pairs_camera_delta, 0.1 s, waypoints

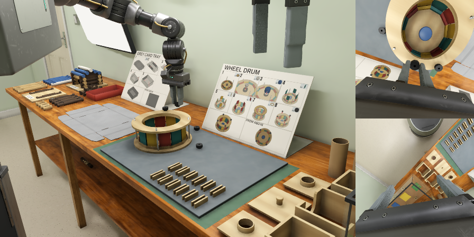R 139 -97 459, 6 93 35, -10 -35 93, 110. L -1 -69 1297, 7 93 36, -75 -19 63, 24. Base. Camera 552, -6 -93 -35

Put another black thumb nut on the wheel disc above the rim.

R: position x=+0 y=+1 z=+0 | L: position x=-27 y=+22 z=-44 rotation rx=-0.2 ry=+5.0 rz=+2.2 grip=-24 | base forward=+1 left=+0 turn_left=+0.0
